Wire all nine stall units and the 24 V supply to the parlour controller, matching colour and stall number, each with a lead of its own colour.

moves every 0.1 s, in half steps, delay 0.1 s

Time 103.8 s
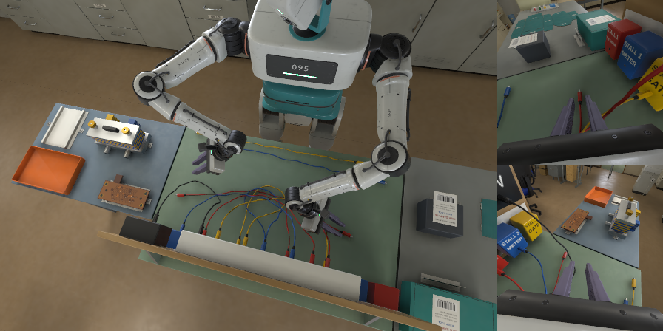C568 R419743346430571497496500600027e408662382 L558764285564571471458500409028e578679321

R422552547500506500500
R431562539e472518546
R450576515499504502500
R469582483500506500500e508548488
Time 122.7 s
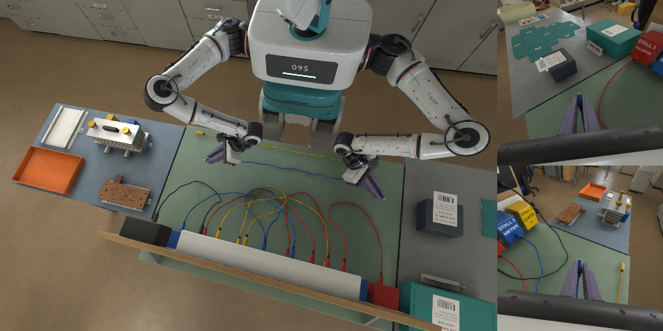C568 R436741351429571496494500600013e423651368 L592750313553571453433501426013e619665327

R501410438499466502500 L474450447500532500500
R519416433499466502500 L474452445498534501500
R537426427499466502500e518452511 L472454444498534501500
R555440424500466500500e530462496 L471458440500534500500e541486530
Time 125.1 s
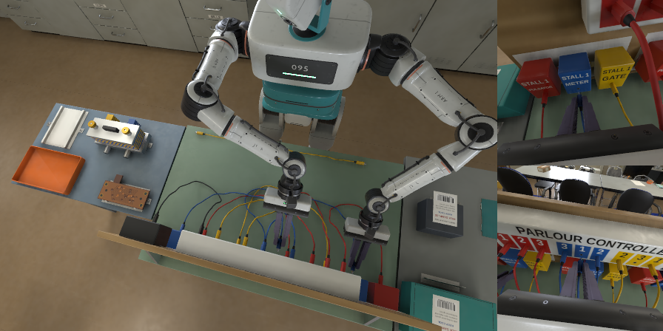C568 R501721271482570431403500525012e454647355 L564760254482571432403500526013e630671333

hold
R498500493 L496500491
R496500484 L495500482
R497500482 L495500482
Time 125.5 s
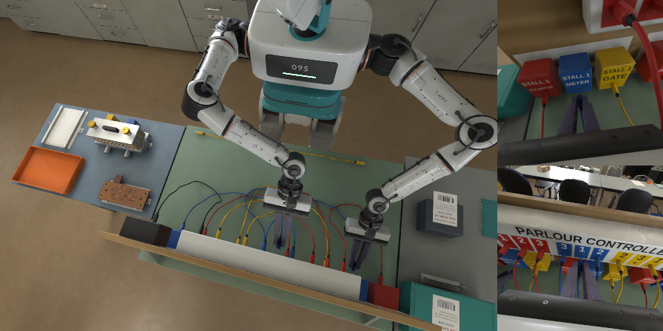C568 R501720270482570431403500525012e454647354 L564760253482571432403500526013e629671332

R497498482 L496498484
R495498480 L495496482
R494496477498500499500 L493496475
R492496471 L492496469
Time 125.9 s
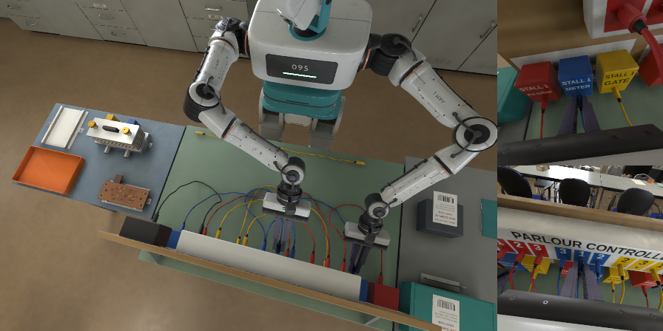C568 R500721267482571432403500525012e455648354 L563760251482572433403500526013e627671331

R491494466 L491494464
R494494471 L493494467
R493494473
hold
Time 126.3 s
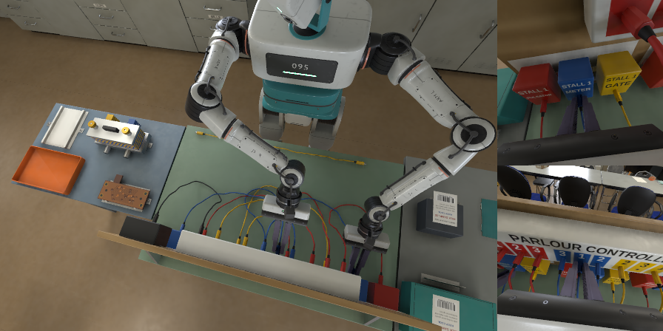C568 R500721266482572433403500526012e456649354 L563760249483573434403500526013e625670330

hold
R497498489e499492502 L497496489
R499500502e497488503 L501500502
R501500504 L501500504495500503500
hold
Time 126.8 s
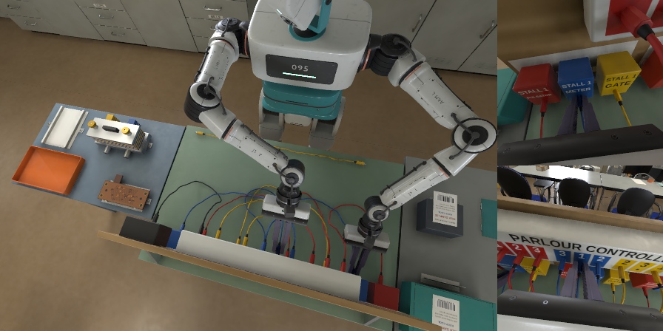C568 R500721266482570431403500526012e455648354 L563761249482571432403500526013e627671330

hold
R499500502500500500510 L499500502500500500510
R501500504500500500508 L501500502500500500508
hold
R501500504 L501500504
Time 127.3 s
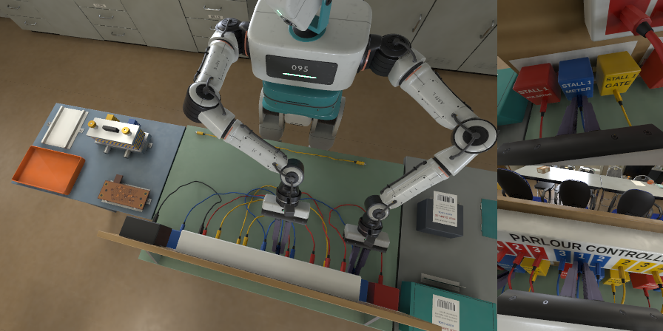C568 R500721266482570431403501525019e455648354 L563761249482571432403500526013e627671331

hold
hold
R499498502 L500498500
R501488517 L504492509
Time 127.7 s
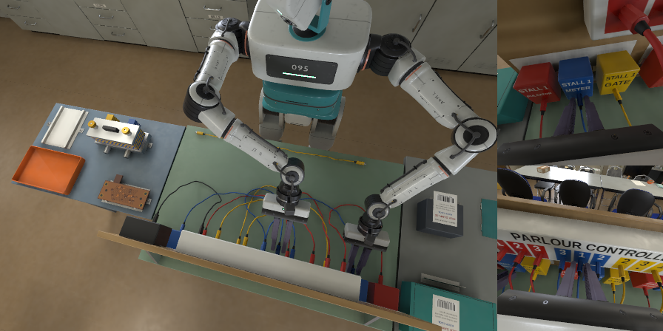C568 R500721266482570431403500525020e455648354 L563761250482571432403500526021e627671331

R502478538500502500500 L506484523
R490468564500510500500 L508476538500496500500
R475464582500518500500 L512472547500492500500
R455468585502524501500 L512470553500484500500
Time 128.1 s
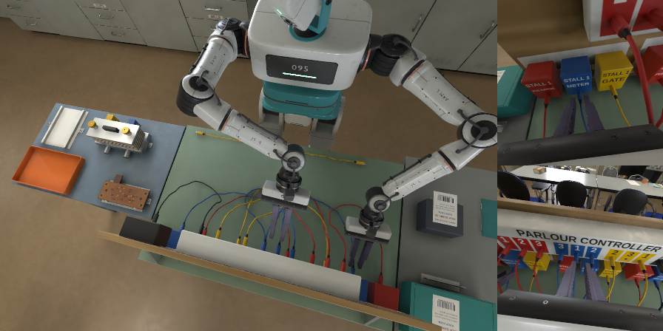C568 R499715277479570432405501530020e452643356 L565757256483571432403500524021e631670333

R439474582502528501507e472460525 L511472557500476500507e510490507
R428482579502530501500 L510476559500474500500
R420488577502532501500 L510480559500472500500
R415492572502532501500 L510484561501470498500
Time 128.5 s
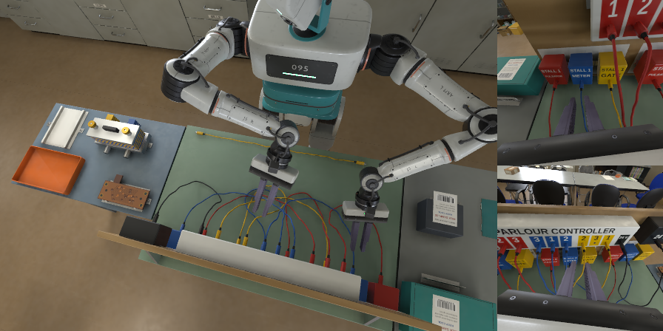C568 R485710295466570438413501549020e445635362 L567751269495571430400500506028e634668336

R412494568502532501500 L509488563501472498500
R409496565502532501500e456486531 L509490563500472500500
R408498561502530501500e457488535 L509492565500470500500
R408502561502530501500e452494536 L509496565501470498500
